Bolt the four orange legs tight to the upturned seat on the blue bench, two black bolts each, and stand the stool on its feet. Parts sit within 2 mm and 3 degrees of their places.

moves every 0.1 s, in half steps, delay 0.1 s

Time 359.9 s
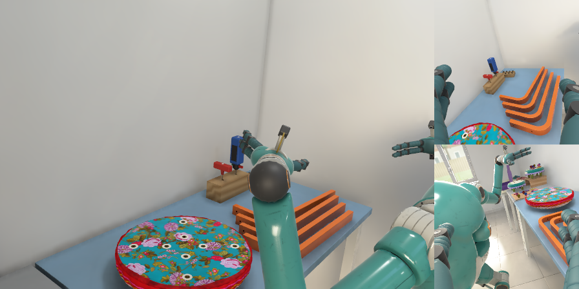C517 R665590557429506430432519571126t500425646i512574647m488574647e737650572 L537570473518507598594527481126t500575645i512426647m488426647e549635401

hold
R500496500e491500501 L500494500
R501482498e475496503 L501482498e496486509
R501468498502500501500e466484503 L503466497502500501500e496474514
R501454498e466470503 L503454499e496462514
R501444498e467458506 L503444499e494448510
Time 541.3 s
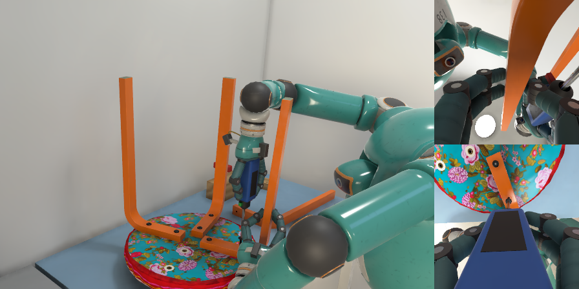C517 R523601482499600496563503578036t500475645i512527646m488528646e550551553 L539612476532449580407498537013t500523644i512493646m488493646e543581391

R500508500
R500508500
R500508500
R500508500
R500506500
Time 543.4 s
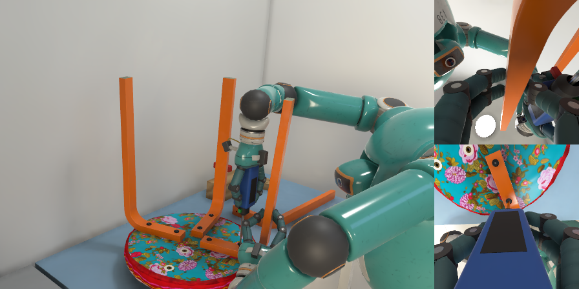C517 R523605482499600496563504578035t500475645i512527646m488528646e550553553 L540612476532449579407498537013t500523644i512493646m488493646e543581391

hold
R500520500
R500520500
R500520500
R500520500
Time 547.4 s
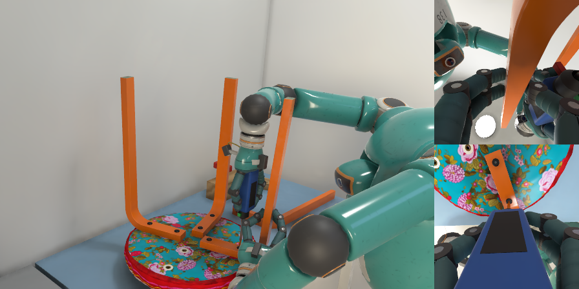C517 R523608482498600496563504578035t500475645i512528646m488528646e550555553 L540612476532449580407498537013t500523645i512493646m488493646e543581391

hold
hold
hold
hold
hold
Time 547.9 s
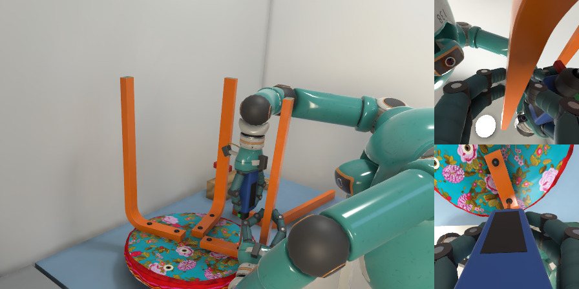C517 R523608482498600496563504578035t500475645i512528646m488528646e550555552 L539611476532449580407498537013t500523645i512493646m488493645e543581391

hold
R499534502
hold
hold
hold
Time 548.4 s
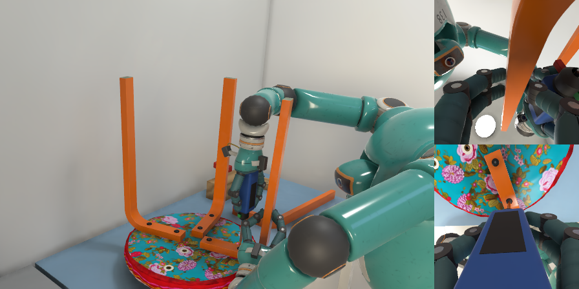C517 R523608481498600497562504579036t500475645i512527646m488530646e550555552 L539612475532449580407498536013t500523645i512493646m488493645e543581391

R500534504 Li500518492m500525485
hold
hold
hold
R500532504499504497500
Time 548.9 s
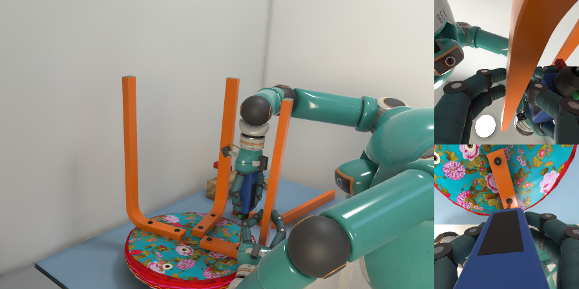C517 R523608481498600497560504580036t500475645i512527646m488529646e550555552 L539612475532449580407498536013t500523645i512493646m488494645e543581391

R500528504499502497500
R500522504499496497500
R501516503499492497500 L501498507
R501504503499492497500
R498492504499492497500
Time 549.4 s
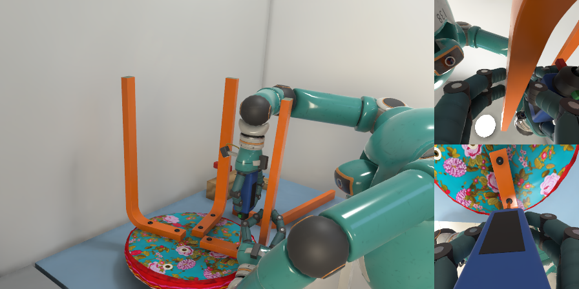C517 R523608482498600496554504584036t500475645i512527646m488529646e550555553 L539612475532449580407498536013t500523645i512493646m488494645e543581391

R491478505
R479466509498502499500
R458474517500508500500
R441486527501514498500
R433496530501516498500
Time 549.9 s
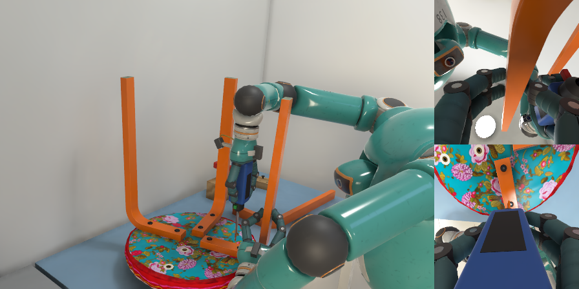C517 R518602484499600496553504585036t500475645i512527646m488528646e550552552 L539611476532449580407498537013t500523645i512493646m488493645e543581391

R434502529503516499500
R452510521503512499500
R471516512
R487518505500502500500
R497514503
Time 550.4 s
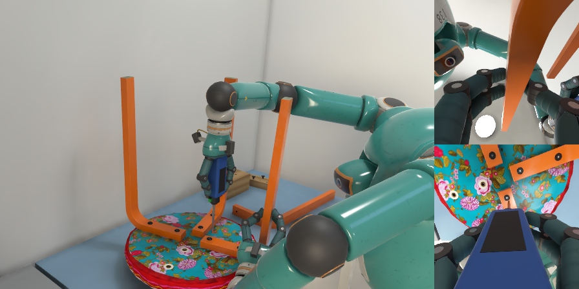C517 R503603490500600498562502578036t500475645i512527646m488528646e550552549 L539611476532449580407498537013t500523645i512493646m488493645e543581391

R502508501
hold
hold
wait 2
R500502500
R502504501
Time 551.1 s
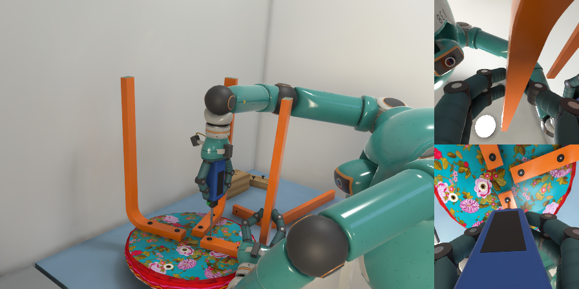C517 R503605491500600498563502578036t500475645i512527646m488528646e550553549 L539611476532449580407498537013t500523645i512493646m488493645e543581391

hold
hold
Li500519490m500524485
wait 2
R498500499499502502500
R498500499498504504500
R498502499
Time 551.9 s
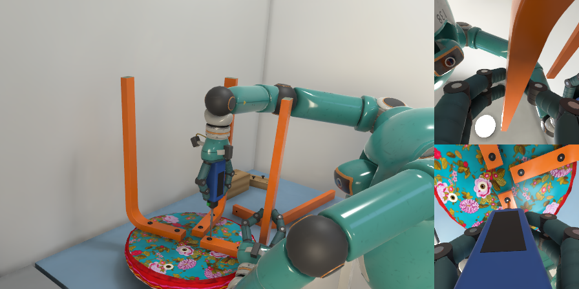C517 R503606491499600497563502577036t500475645i512527646m488528646e550554550 L539611476532449580407498537013t500523645i512493646m488493645e543581391

R500506500499502502500
R500510500
R500510500
R500510500
R500508500
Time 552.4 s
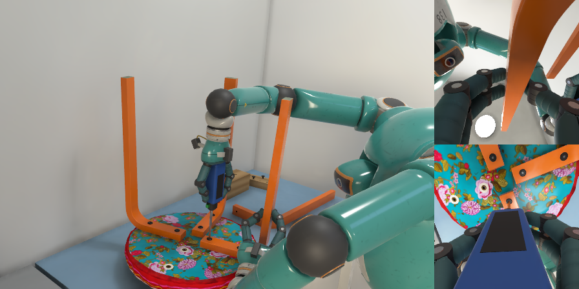C517 R503607491498600497565504576036t500475645i512528646m488528646e550554550 L539612476532449580407498537013t500523645i512493646m488493645e543581391

hold
hold
R500510500
R500516500
R500520500
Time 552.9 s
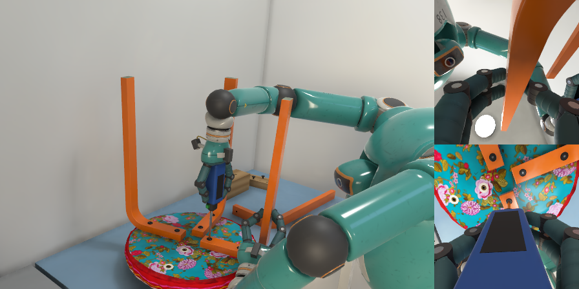C517 R503608490498600497565504576036t500475645i512528646m488529646e550555550 L539612476532449580407498537013t500523645i512493646m488493645e543581391

R497526501
R497528501
hold
hold
R499528502
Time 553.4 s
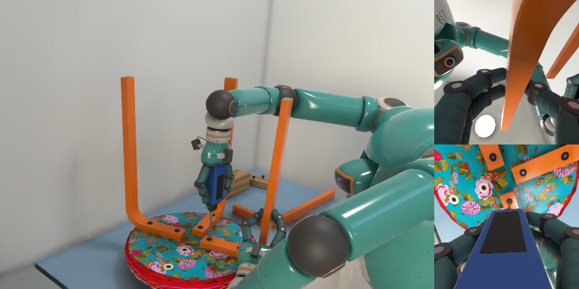C517 R503608490498600497565504576036t500475645i512528646m488529646e550555550 L539612476532449580407498536013t500523645i512494646m488494645e543581391

R499530502
hold
R499530502
hold
hold
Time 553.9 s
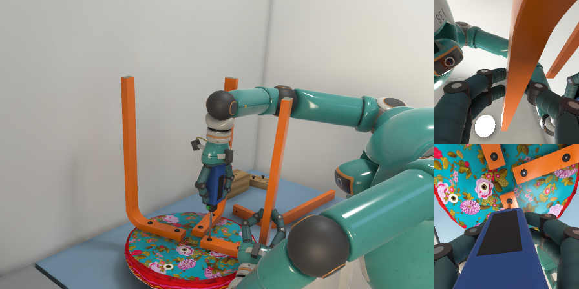C517 R503608490498600497562504578036t500475645i512527646m488530646e550555550 L539612476532449580407498536013t500523645i512494646m488494645e543581391

R497528501499506497500
R497526501499502497500
R499520502500496500500
R499514502500492500500
R499504502498488499500
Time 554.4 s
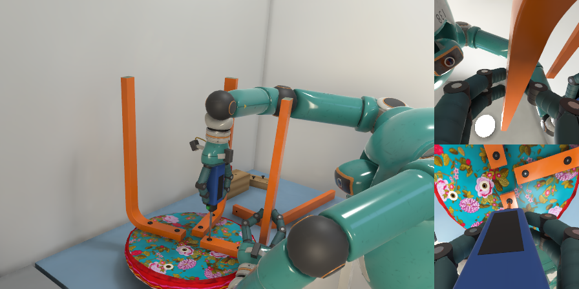C517 R503608490498600497558504581036t500475645i512527646m488529646e550555550 L539612476532448580407499536013t500523645i512494646m488494645e543581391

R499490502498488499500
R496470505499494502500
R492444508
R485426515501510503500 Lm500523486
R477416525502520505500
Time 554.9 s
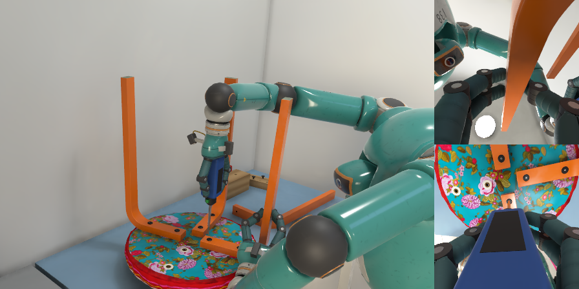C517 R502602491498600496551504586036t500475645i512527646m488528646e550552550 L539611476532449580407498537013t500523645i512493646m488493645e543581391

R469408537502528505500
R468408551502532505500 L502500501
R468418567498530506500 L509500504500494500500
R468432582493528506500 L520500510500488500500
R467446599487528505500 L535500519502478501500
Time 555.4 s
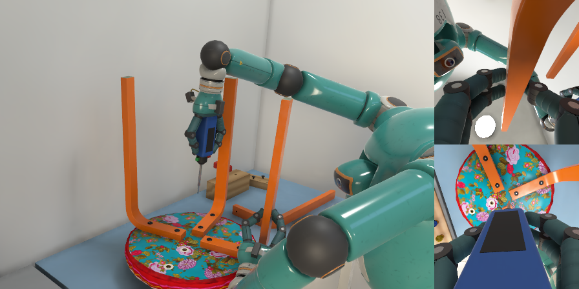C517 R493578503492600498570507571036t500475645i512527646m488528646e553538551 L540611476531449580406498535013t500523645i512494646m488494645e544581390

R470454609485526505500 L550500532502468501500
R472460614485524505500 L561500545500460500500
R472460614484524502500 L565500558500454500500t500472488i500518492m500521488
R479468613486526503500 L558500568500450500500
R489476608488528504500 L547500578499450502500e523584518
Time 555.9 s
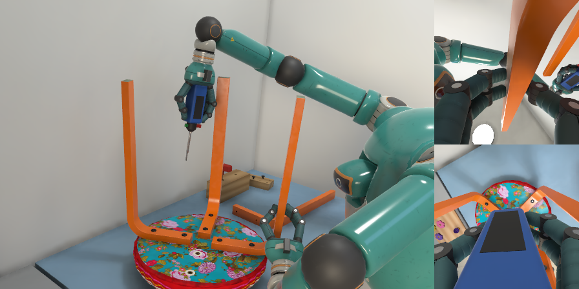C517 R485565533486598488585518550036t500475645i512527646m488528646e556534567 L550611486503449586400499504013t500524645i512494646m488495645e549587384

R506494609491528501500 L532500583499454502500e519592538
R528510605494530498500 L516500585500458500500e521596552
R549526601497532497500 L499500580500462500500e523588559
R563536594500532494500 L486496574502466501500t500471487i500521489m500519491e519574562
R571550590503532493500 L481490561502470501500e515558558
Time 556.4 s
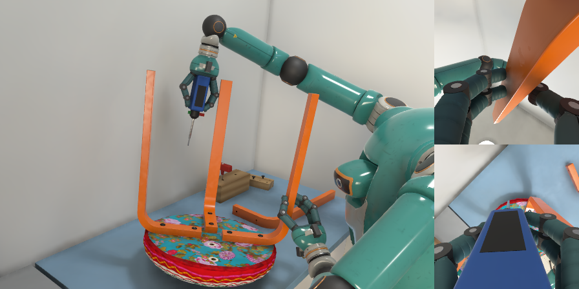C517 R488565562482597484595521524035t500475645i512527646m488528647e565537588 L558613506470450581406500465014t500525646i512493645m488495643e556610393

R573554589502534494500 L481494546500474500500
R576552588502536494500 L481496529500478500500
R575552586502536494500 L480492522503482499500
R572554587502536494500 Lt500462483i500522491m500520492
R573556589502536494500
